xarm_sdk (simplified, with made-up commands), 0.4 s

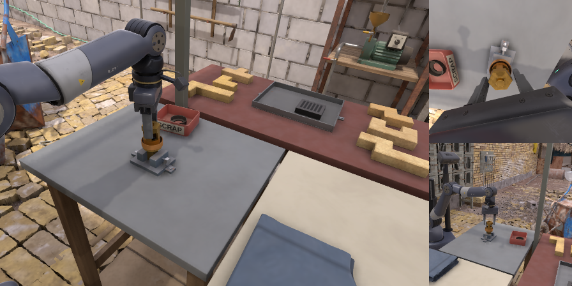R 519 292 119, 0 0 -100, -42 -91 0, 56. Base. Camera 390 -309 500, 39 72 -57, 91 -42 8
arm.set_servo_cartesian([519.3, 292.3, 118.7, -179.9, 0.0, -24.7])
arm.set_gripper_position(431)
base.move(0.0, 0.0, 0.0)

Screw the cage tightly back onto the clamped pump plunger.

arm.set_servo_cartesian([519.4, 292.3, 119.3, -180.0, 0.0, -7.4])
arm.set_gripper_position(230)
base.move(0.0, -0.2, 0.0)
